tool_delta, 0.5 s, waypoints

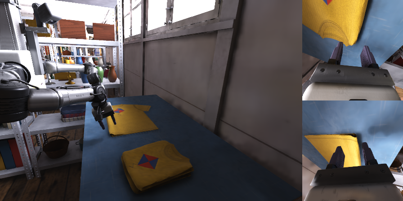R -209 362 690, 28 95 11, -89 30 -35, 50. L -367 363 1090, 28 95 11, -89 31 -35, 50. Base. Camera 437, 1 31 95, 100 -3 0

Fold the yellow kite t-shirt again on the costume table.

R500323566465500500500 L499324565464501500500
